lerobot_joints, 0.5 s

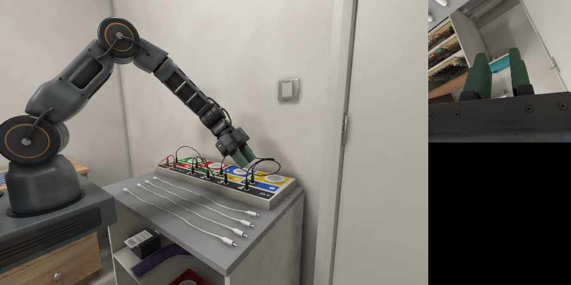R joints 23 35 100 -63 39 -48, 516 -309 963, 11 -66 -75, 94 -18 29, 26. Torso joints 512. Base. Camera -15 -639 1140, 74 65 -18, 66 -75 -3
{"j1.pos": 23.1, "j2.pos": 34.7, "j3.pos": 99.6, "j4.pos": -63.2, "j5.pos": 39.2, "j6.pos": -47.5, "grip.pos": 27, "t1.pos": 511.9, "forward.pos": 0.0, "left.pos": 0.0, "turn_left.pos": 0.0}

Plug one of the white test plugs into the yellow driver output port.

{"j1.pos": 21.9, "j2.pos": 37.6, "j3.pos": 104.3, "j4.pos": -87.4, "j5.pos": 44.2, "j6.pos": -41.3, "grip.pos": 27, "t1.pos": 511.8, "forward.pos": 0.0, "left.pos": 0.0, "turn_left.pos": 0.0}
